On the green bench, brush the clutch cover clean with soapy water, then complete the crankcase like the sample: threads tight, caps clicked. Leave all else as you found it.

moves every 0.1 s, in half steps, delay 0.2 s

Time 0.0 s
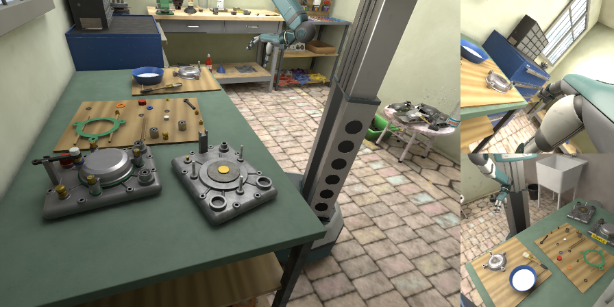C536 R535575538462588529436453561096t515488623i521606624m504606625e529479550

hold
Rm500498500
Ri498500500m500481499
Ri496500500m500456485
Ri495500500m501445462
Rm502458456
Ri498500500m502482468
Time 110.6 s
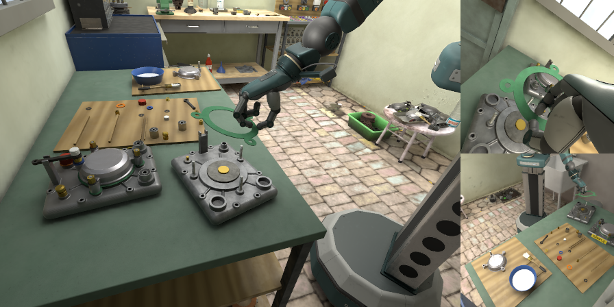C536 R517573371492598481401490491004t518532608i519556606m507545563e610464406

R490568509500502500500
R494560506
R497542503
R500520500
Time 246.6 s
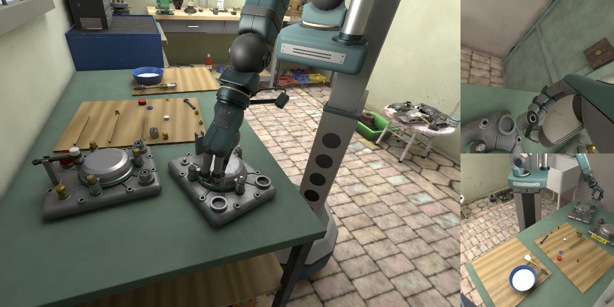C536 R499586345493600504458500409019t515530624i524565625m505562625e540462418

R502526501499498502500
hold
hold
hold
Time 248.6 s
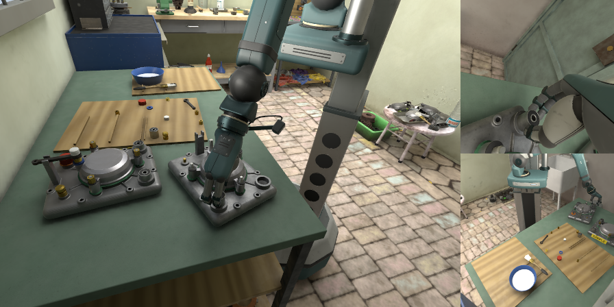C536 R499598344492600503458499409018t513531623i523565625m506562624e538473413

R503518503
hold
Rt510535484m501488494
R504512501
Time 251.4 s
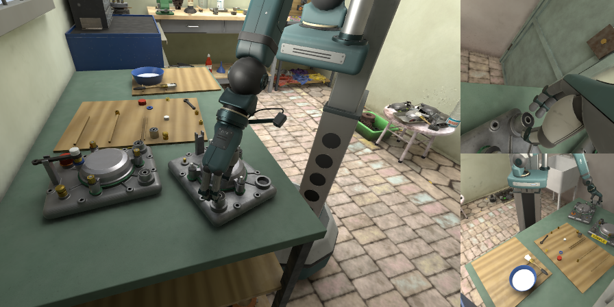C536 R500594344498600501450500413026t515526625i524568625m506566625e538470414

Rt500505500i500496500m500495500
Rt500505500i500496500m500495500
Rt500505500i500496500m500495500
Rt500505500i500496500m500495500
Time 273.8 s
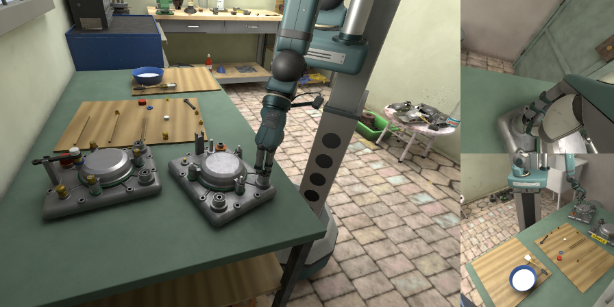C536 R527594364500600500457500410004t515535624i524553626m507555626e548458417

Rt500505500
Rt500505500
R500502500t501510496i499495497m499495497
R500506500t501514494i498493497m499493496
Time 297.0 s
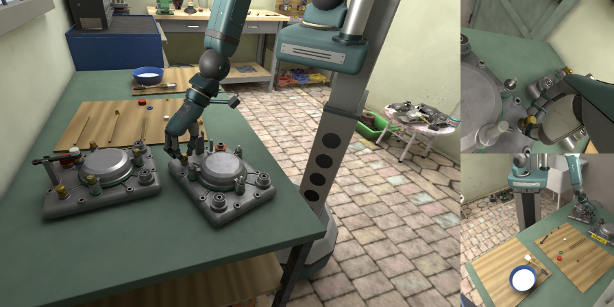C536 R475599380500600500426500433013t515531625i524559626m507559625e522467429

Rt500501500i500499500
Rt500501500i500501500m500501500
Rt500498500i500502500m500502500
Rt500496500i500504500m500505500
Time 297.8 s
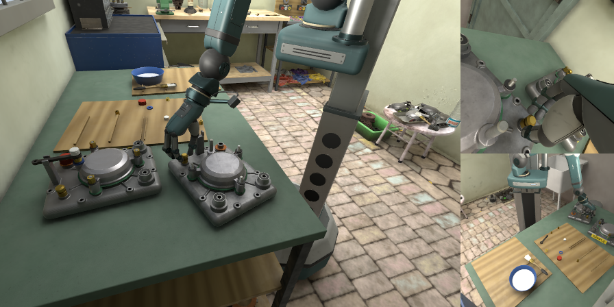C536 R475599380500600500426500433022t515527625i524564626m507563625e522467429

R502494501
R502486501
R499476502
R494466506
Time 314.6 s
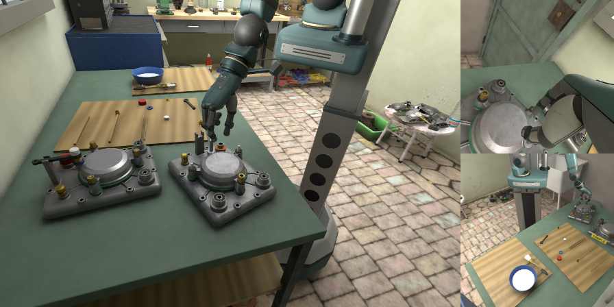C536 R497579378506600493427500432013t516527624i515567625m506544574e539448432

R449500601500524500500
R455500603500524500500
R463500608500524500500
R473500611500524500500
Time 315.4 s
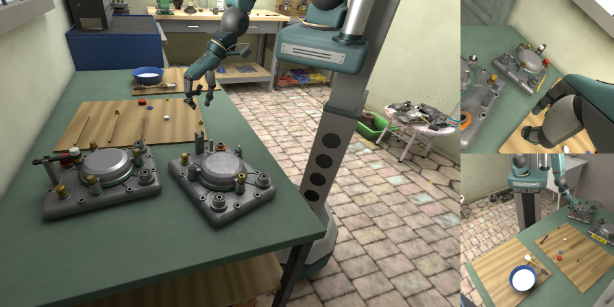C536 R483579419503600492408500461013t516527624i515567625m506544574e530443450

R489516607501526498500
R490538594503524499500
R492564569502516501500
R497582539502510501500
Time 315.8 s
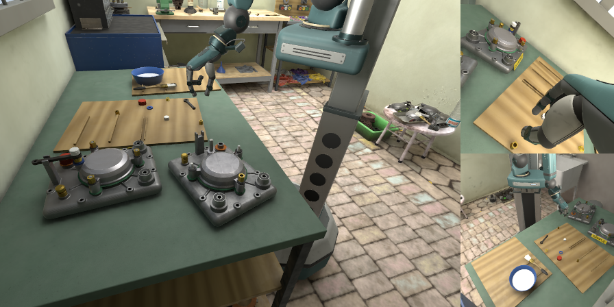C536 R481581441502600491402500479013t516527624i515567625m506544574e526442460

R498580516
R500562506
R501536504
hold
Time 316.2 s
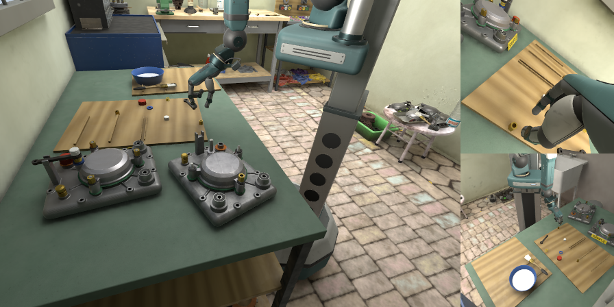C536 R480596447502600492401501485013t516527624i515567625m506544574e513454462

R500502500
hold
R500500500500500500500
R499506497
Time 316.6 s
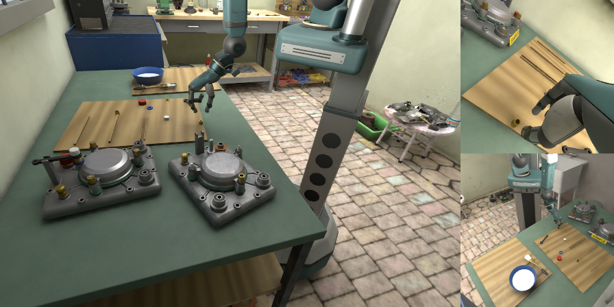C536 R480599448502600492401500485013t516527624i515567625m506544574e510459461

R499516491500498500500
R499526485500496500500
R499534485500496500500
R502534490
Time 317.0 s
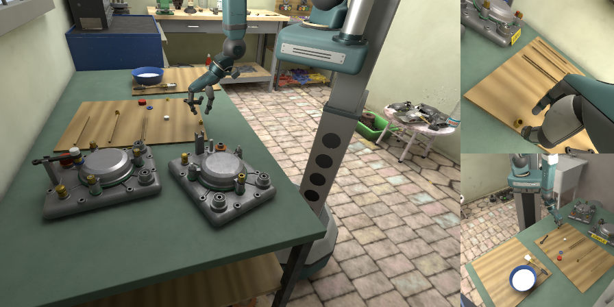C536 R480602447502600492401500484013t516527624i515567625m506544574e509461460

R502528494
R501518498
hold
hold
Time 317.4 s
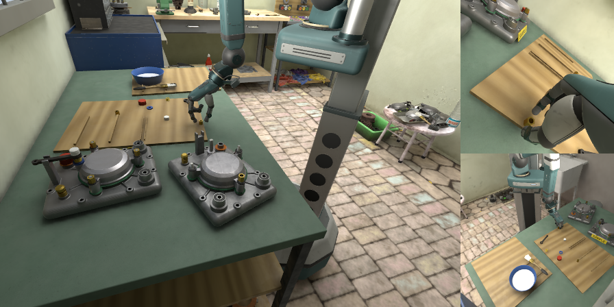C536 R480608445502600492402500482013t516527624i515567625m506544574e506467458

hold
Rt500504500i500495500
hold
Ri500495500
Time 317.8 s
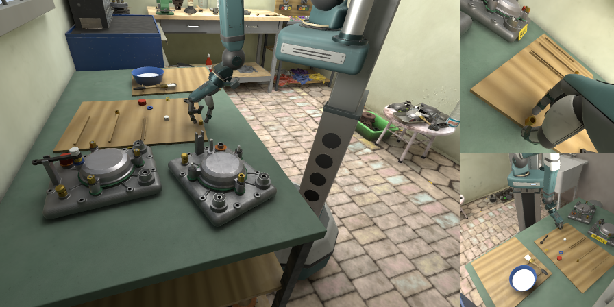C536 R480608445502600492402500482013t516527624i515567625m506544574e505468458

Rt499503500i500495500
Rt499503500i500495500
Rt500503500i501495500
Rt500504500i501494500
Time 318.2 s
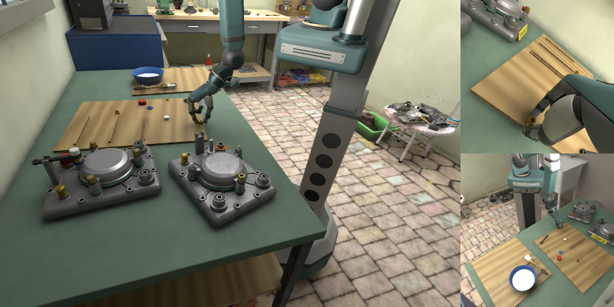C536 R480608445502600492402500482005t515532624i515560626m506544574e505468458

Rt501503499i501496499
Rt501507498i501493497m500500497
Rt501510497i501490496
R500494500t501510497i501491496m500500497
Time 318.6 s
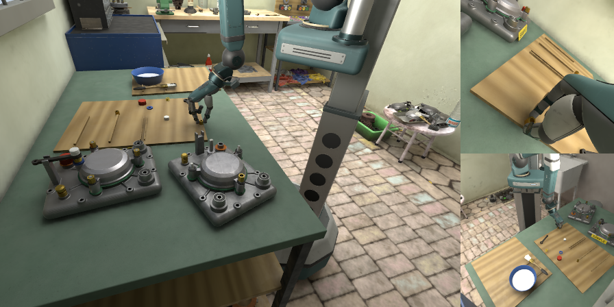C536 R480608445502600492402500482003t515533624i516557626m506544574e505468458

R500480500t501511497i502490497m500500497
R500470500m500500497
R502468501m500500497
R500476500
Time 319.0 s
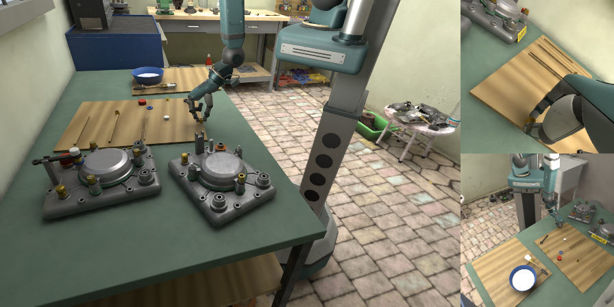C536 R480606445502600492402500482002t515534624i516557625m506544570e506466458

R500488500m500500497
hold
hold
Rt502510497m500500497
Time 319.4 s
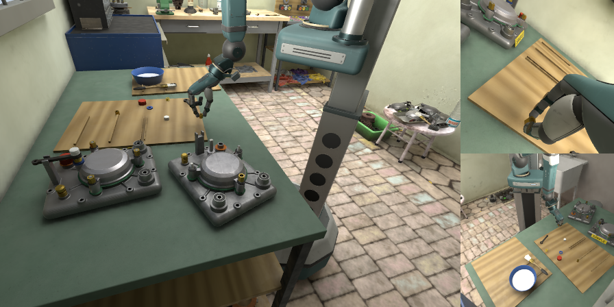C536 R480602445502600492402500482002t515534624i517557626m506544567e509462459

R500490500t502512496i501488495
R500476500t502513496
R500450500m500501498
R500422500
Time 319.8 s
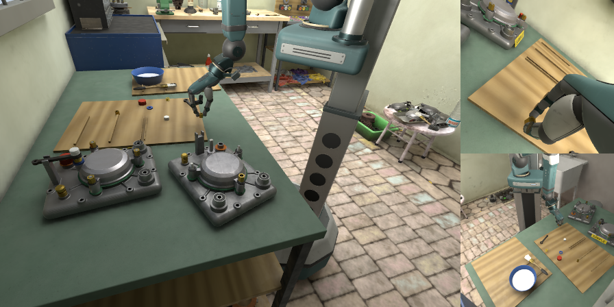C536 R480601445502600492402500482002t515534624i516557625m506544564e509461459

R498406489500496500500
R496408469500492500500
R492432440500486500500
R485466412500480500500
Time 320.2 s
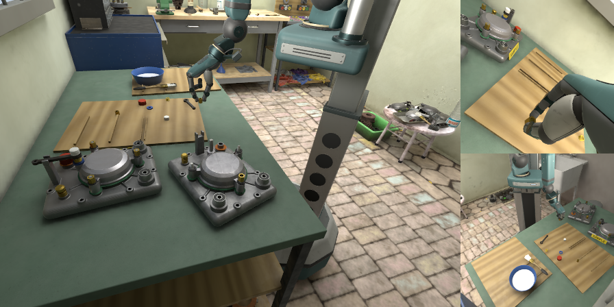C536 R480585443502600492402500481002t515534624i516557625m506545563e519448461

R481490393500476500500
R483500388500476500500
R488500387500478500500
R492500387500478500500
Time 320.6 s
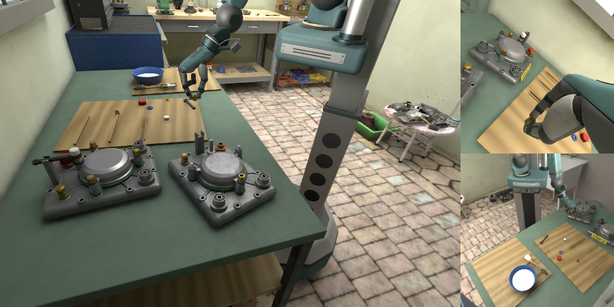C536 R476578426503600492406500467002t515534624i516557625m506545562e527443457

R498500387498478499500
R509502386498480499500
R517500387497480501500
R522500387499478502500
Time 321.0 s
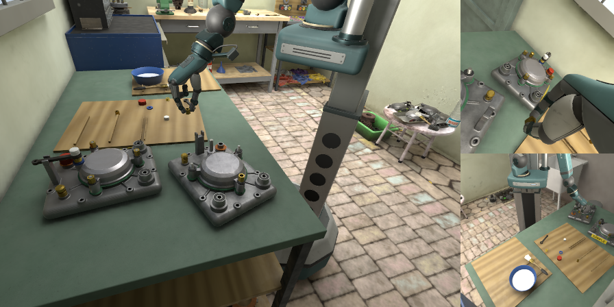C536 R475578403504600493412501453002t515534624i516557625m506545562e528446447

R523500389500480500500
R523500389500480500500
R523510400498484499500
R520530416497486501500
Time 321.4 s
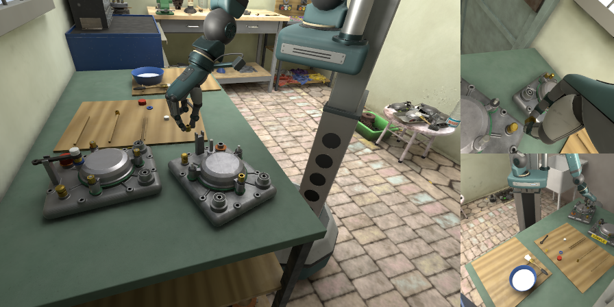C536 R478579380506600494420501440002t515534624i516557625m506545562e530451437

R514544443
R506542472498496499500
R503530492
hold
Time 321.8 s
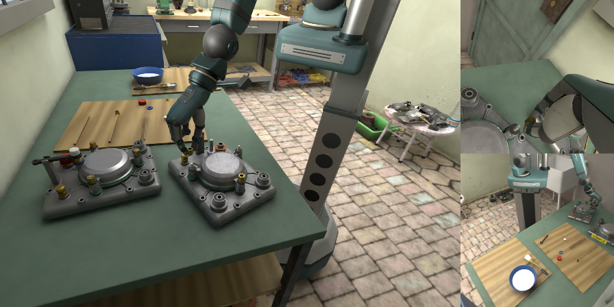C536 R481585365506600494425500434002t515534624i516557625m506545562e531459428

R502504501
hold
R500500500
R502502501
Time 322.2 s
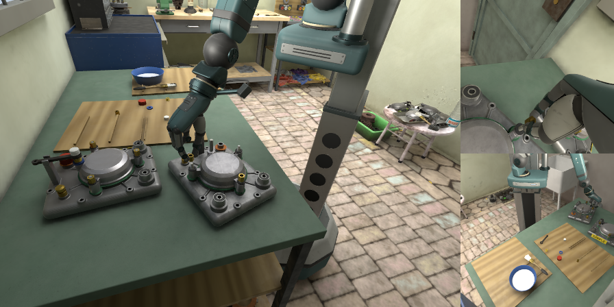C536 R482588365506600494425500434002t515534624i516557625m506545562e530462426

R503510503499498502500
R503516503
R501516503
R500512500
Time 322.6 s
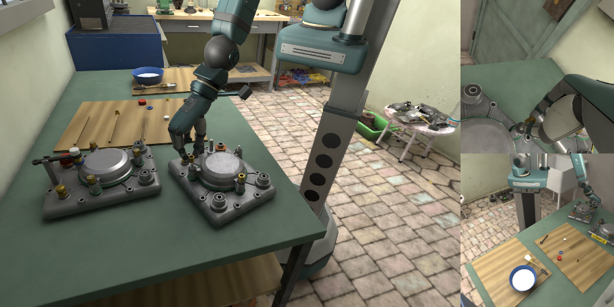C536 R482589365505600494426500433002t515534624i516557625m506545562e530462425

R500508500
R500506500
hold
hold
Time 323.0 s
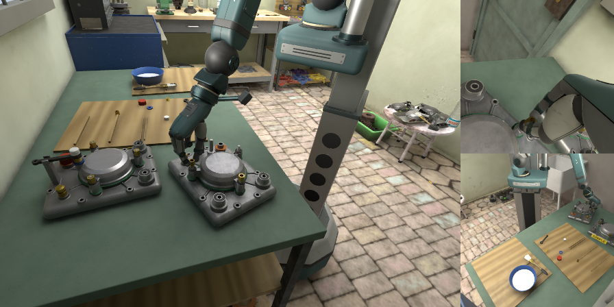C536 R482592365505600494426499433002t515534624i516557625m506545562e529464425

hold
R502502501
R500506500
R500510500
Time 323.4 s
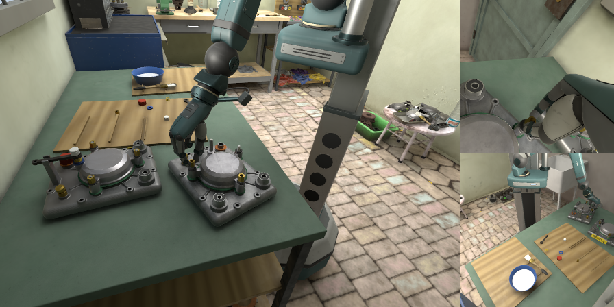C536 R482592365505600494426499433002t515534624i516557625m506545562e529464424

R500508500
hold
hold
Rt502507498i501494498
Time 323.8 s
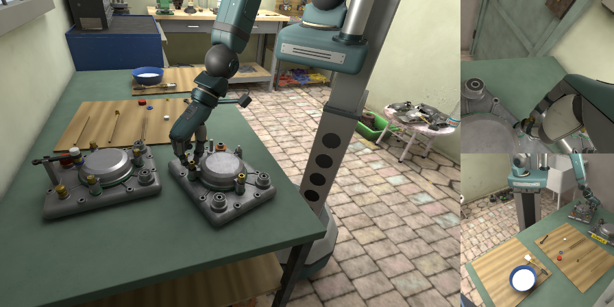C536 R482593365505600493426499433002t515534624i516557625m506545562e528465424

Rt500501500i500500501
Rt500498500i500502500
R500504500t500496500i500504500
Rt500493500i499508499m500500502
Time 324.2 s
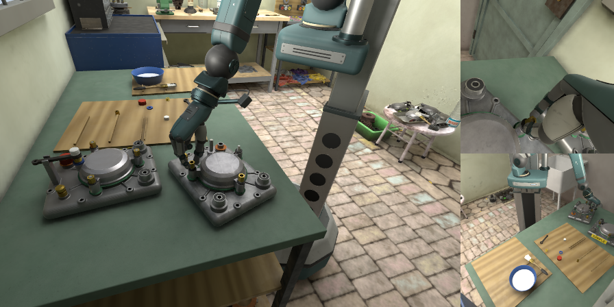C536 R482593365505600493426499433004t515533624i516558626m506545562e528465424

Rt500494500m500497504
Rt500497500m500500505
Rm500498505
R501496503t500501500m500500507
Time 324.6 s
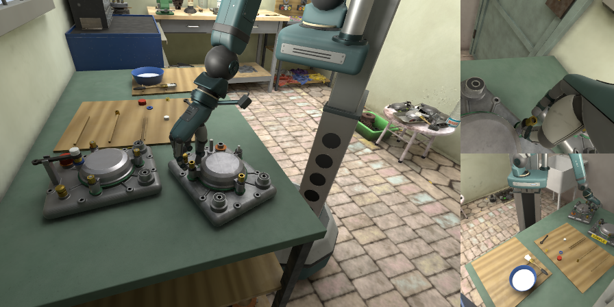C536 R482594365505600494426499433013t515527624i515565625m506543565e528466424

R501486503m500500505
R499474502m500501504
R494464504500502500500m500500502
R493464508m500500502
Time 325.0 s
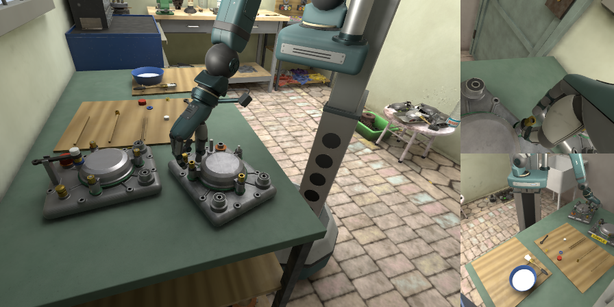C536 R482592365505600494426499433013t515527624i515567625m506543572e528465424

R492470510500502500500
R495482509
hold
hold
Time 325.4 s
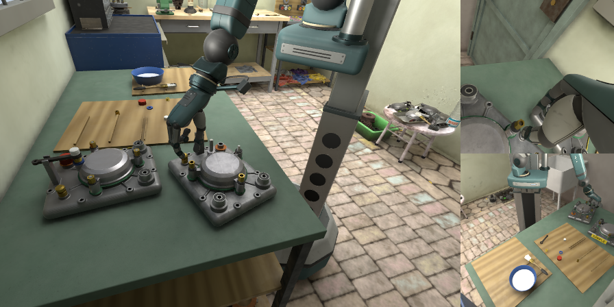C536 R481585367505600493425499434013t515527624i515567625m507543574e530460427

hold
R495484502500502500500
R488468510500504500500
R461468531498512499500
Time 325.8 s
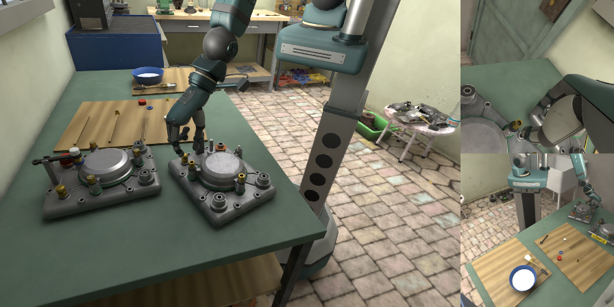C536 R481585367505600494425500434013t515527624i515567625m507543574e530459428

R434480553499520497500
R412490566499524497500
R406496572498524499500
R407500575498524499500
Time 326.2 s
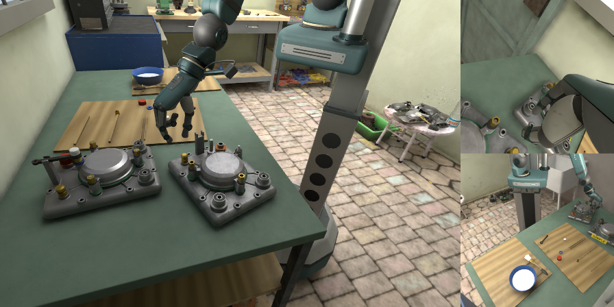C536 R471579374505600492418500442013t515527624i515567625m507543574e528456432

R406500577498524499500
R405500576498524499500
R406500577498524499500
R410500580498524499500
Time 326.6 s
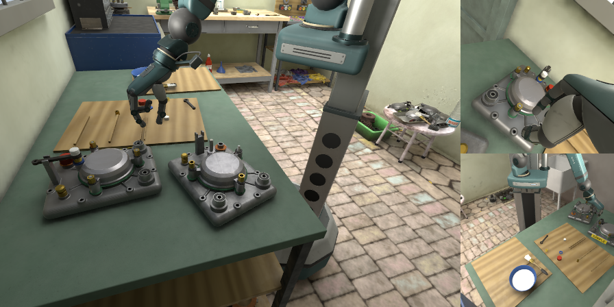C536 R452579389505599490410500457013t515527624i515567625m507543574e521458440

R416500585498524499500
R423498591497524501500
R431500598497524501500
R437500603497522501500
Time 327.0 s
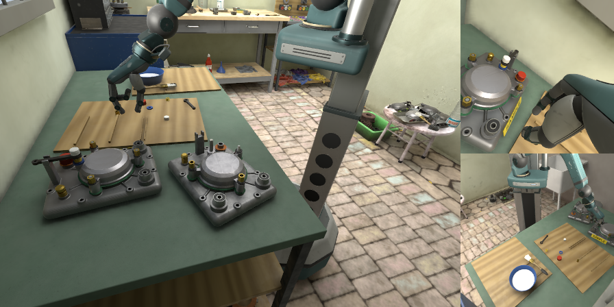C536 R434579405504599488404500473013t515527624i515567625m507543574e513462447

R441498604498522499500
R441498604498522499500
R441500606498522499500
R441502606497522501500
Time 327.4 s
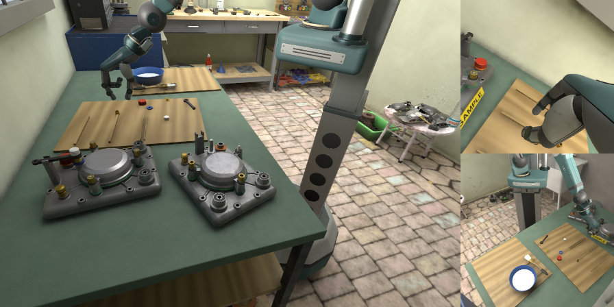C536 R422579425502599485401500489013t515527624i515567625m507543574e508464456

R443502605497522501500
R444512601497520501500
R448526592497518501500
R463558567500512500500
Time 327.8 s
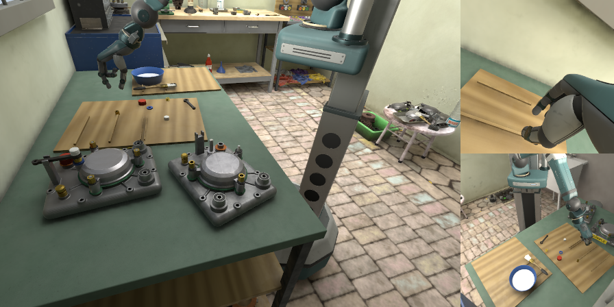C536 R410579446499599484400500505013t515527624i515567625m507543574e503468466

R479580539500506500500
R494576517
R500554506499502502500
R501526503
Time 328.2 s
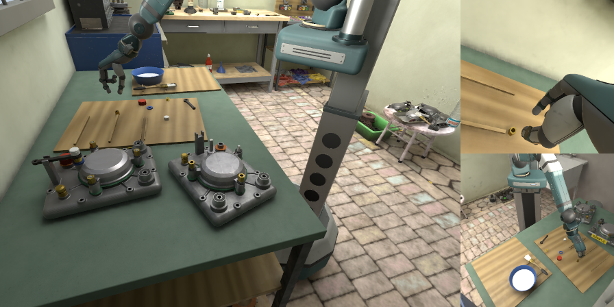C536 R403592458499599483401501513013t515527624i515567625m507543574e498479472

R499508502
hold
hold
R499514496500498500500
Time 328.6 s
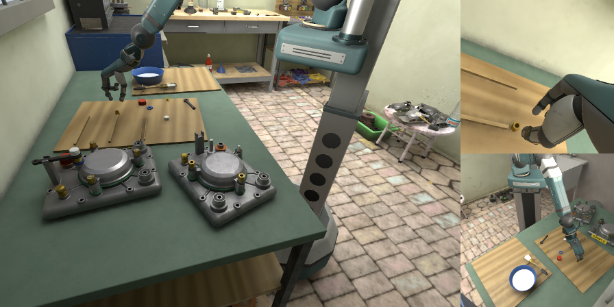C536 R403597458498599483401500514013t515527624i515567625m507543574e496484472

R499530491
R498544487500498500500
R498546487500498500500
R499538491
